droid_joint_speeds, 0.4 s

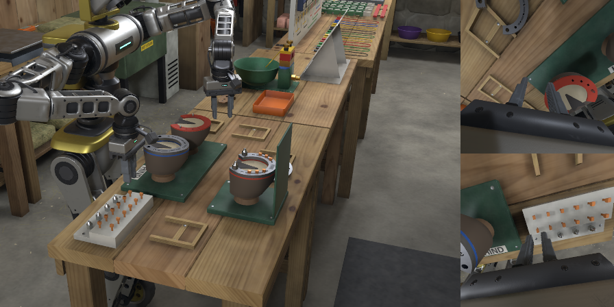R joints 62 91 -77 141 -101 80 53, 258 -314 957, 0 0 -100, -5 -100 0, 17. L joints 108 19 -111 100 -75 76 16, 409 48 1015, -1 5 -100, -87 -50 -2, 38. Torso joints 467. Base. Camera 840 -1457 1653, -23 87 -44, 96 27 2

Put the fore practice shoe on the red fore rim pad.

[0.00, 0.00, 0.00, 0.00, 0.00, 0.00, 0.00, 0.85, -0.35, -0.55, 0.02, -1.15, -0.07, 0.18, -1.45, 0.65, 0.000, 0.000, 0.000, 0.000]
